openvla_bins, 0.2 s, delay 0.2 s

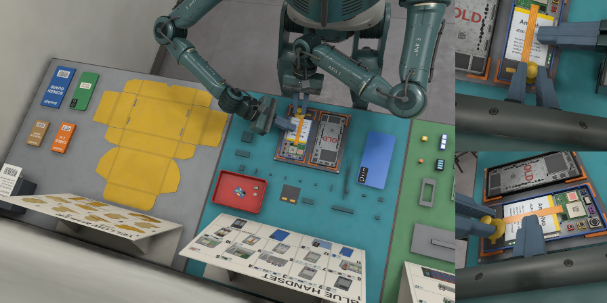R 195 -74 1230, 89 36 27, -29 92 -28, 0. L 222 -129 1231, 2 77 64, -94 -20 27, 14. Base. Camera 1178, -20 -33 -92

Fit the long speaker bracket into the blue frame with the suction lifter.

128 128 128 128 128 128 0 130 128 125 136 105 134 0 128 128 128
